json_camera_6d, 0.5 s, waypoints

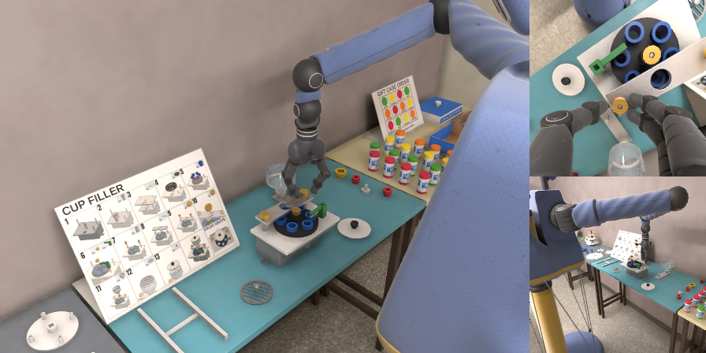R 124 37 1460, 2 85 52, -99 9 -12, 32, tips 0 -28 177, 15 26 178, -15 27 178. Base. Camera 961, -1 -86 -52
{"arm": {"position": [0.124, 0.037, 1.460], "rotation": [0.151, 0.511, -0.846, -0.988, 0.094, -0.120], "gripper": 0.032, "thumb": [0.000, -0.028, 0.177], "index": [0.015, 0.026, 0.178], "middle": [-0.015, 0.027, 0.178]}, "base": [0.000, 0.000, 0.000]}

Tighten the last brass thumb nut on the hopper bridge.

{"arm": {"position": [0.122, 0.036, 1.461], "rotation": [0.893, 0.220, -0.392, -0.449, 0.470, -0.760], "gripper": 0.032, "thumb": [0.000, -0.028, 0.177], "index": [0.015, 0.026, 0.178], "middle": [-0.015, 0.026, 0.178]}, "base": [0.000, 0.000, 0.000]}
